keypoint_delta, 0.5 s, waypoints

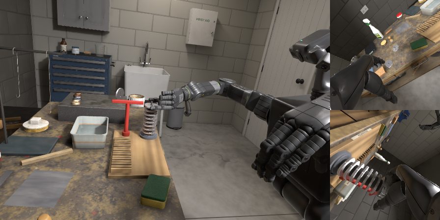R -21 251 821, -98 13 -12, 12 2 -99, 63, tips 15 -6 125, 15 100 126, 7 43 74, -10 41 66, -21 40 59. L 233 173 302, 0 100 0, 99 0 16, 96, tips 15 12 123, 21 -106 124, 4 -106 125, -13 -107 122, -28 -104 102. Base. Camera 411, 4 32 95, 99 -12 0

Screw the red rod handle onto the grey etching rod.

R497448487495483486514553497t500499500i500500500m500500500r500500500l500499501 L500500500 B500500500
